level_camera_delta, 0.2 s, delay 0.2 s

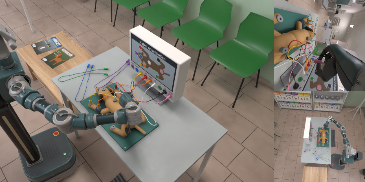R -19 976 826, 43 53 73, -87 1 50, 2, tips 17 33 107, 19 56 108, 7 45 63, -10 43 56, -22 42 51. Base. Camera 1209, 0 74 67, 100 0 0

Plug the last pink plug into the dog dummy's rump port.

R503572494501507513498t501507497i501492495m500500500r500500500l501499500 B500500500
